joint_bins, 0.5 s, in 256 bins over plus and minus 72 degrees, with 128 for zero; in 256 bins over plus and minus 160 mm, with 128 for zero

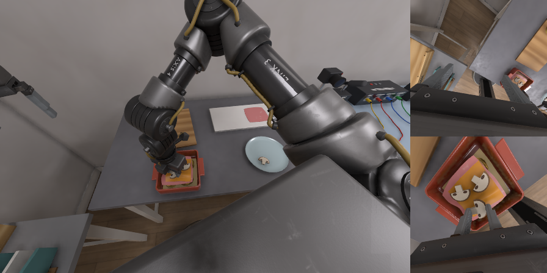R joints 114 -4 -119 122 -52 5 82, 366 -20 81, 0 0 -100, -77 -64 0, 32. L joints 137 24 -131 88 -74 42 145, 552 279 322, 0 0 -100, 0 -100 0, 110. Torso joints 762. Base. Head -26 52. Camera 118 -31 572, 56 -27 -78, -44 -90 0

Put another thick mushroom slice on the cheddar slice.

128 128 128 128 128 128 128 72 128 128 128 128 128 128 128 255 128 128 128 128 128 128
